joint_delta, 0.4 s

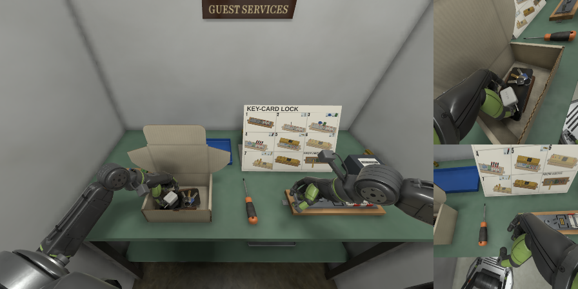R joints 90 55 -102 116 81 -48 80, 429 -108 985, -33 54 -77, 92 -1 -40, 26, tips 16 19 107, 16 76 108, 6 44 74, -10 40 66, -21 40 59. L joints -12 39 15 123 60 -75 -1, 367 296 904, -6 -23 -97, -96 29 -1, 32, tips 14 -14 124, 14 -78 126, 7 -45 64, -10 -43 56, -22 -42 51. Torso joints 476. Base. Head 18 41. Camera 102 27 1453, 72 23 -66, 31 -95 0

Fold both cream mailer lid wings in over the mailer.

R500500500500500500500501t500500500i500500500m500500500r500500500l500500499 L532535523537536449553507t501504500i501494500m500501510r501502507l501502505 B500500500 E499500
